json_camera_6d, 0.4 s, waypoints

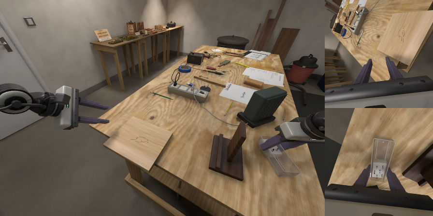R 428 153 507, 2 55 83, -100 -4 5, 53. L -236 27 534, 47 19 86, 17 94 -30, 48. Base. Head 0 39. Camera 469, 0 -78 -63
{"right": {"position": [0.428, 0.153, 0.507], "rotation": [-0.057, 0.831, -0.553, -0.998, -0.037, 0.047], "gripper": 0.053}, "left": {"position": [-0.236, 0.027, 0.534], "rotation": [0.867, -0.292, -0.404, 0.174, 0.937, -0.304], "gripper": 0.048}, "base": [0.000, 0.000, 0.000], "head": [-0.001, 0.680]}

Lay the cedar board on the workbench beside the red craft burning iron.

{"right": {"position": [0.428, 0.153, 0.507], "rotation": [-0.057, 0.831, -0.554, -0.998, -0.037, 0.047], "gripper": 0.050}, "left": {"position": [-0.252, 0.047, 0.535], "rotation": [0.600, -0.704, -0.380, 0.491, 0.699, -0.519], "gripper": 0.048}, "base": [0.000, 0.000, 0.000], "head": [0.000, 0.679]}
